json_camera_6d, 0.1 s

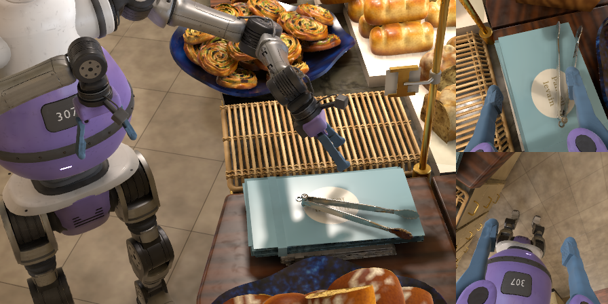R -257 -20 1598, 7 75 66, -88 35 -31, 100. L 258 2 1747, 61 71 35, -5 47 -88, 100. Camera 1324, -7 -75 -66
{"right": {"position": [-0.257, -0.020, 1.598], "rotation": [0.461, 0.561, -0.688, -0.885, 0.349, -0.309], "gripper": 0.100}, "left": {"position": [0.258, 0.002, 1.747], "rotation": [0.788, -0.525, -0.322, -0.046, 0.471, -0.881], "gripper": 0.100}}

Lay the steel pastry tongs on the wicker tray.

{"right": {"position": [-0.257, -0.020, 1.598], "rotation": [0.461, 0.561, -0.687, -0.885, 0.349, -0.309], "gripper": 0.100}, "left": {"position": [0.241, 0.024, 1.708], "rotation": [0.693, -0.477, -0.541, -0.243, 0.552, -0.797], "gripper": 0.100}}
